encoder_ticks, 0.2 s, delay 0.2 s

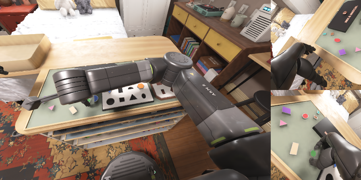R joints 94 2 -82 107 49 -97 84, 422 126 31, -1 0 -100, 96 27 -1, 19, tips 15 23 125, 15 71 126, 6 44 74, -10 40 66, -21 39 59. L joints 103 84 -71 103 99 -75 -4, 469 410 144, 0 0 -100, -90 43 0, 96, tips 15 12 123, 21 -106 124, 4 -106 125, -13 -107 122, -28 -104 102. Torso joints 182. Base. Camera 153 -15 415, 58 -16 -80, -22 -98 4
3112,2066,1110,3270,2611,948,3009,19,15,23,125,15,71,126,6,44,74,-10,40,66,-21,39,59,3225,3000,1240,3225,3170,1191,2002,96,15,12,123,21,-106,124,4,-106,125,-13,-107,122,-28,-104,102,182,0,0,2048

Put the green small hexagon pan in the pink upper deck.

3102,2066,1100,3268,2598,955,3011,19,16,23,125,15,70,126,7,43,73,-10,40,66,-21,39,59,3225,3000,1240,3224,3170,1191,2001,96,15,12,123,21,-106,124,4,-106,125,-13,-107,122,-28,-104,102,182,0,0,2048
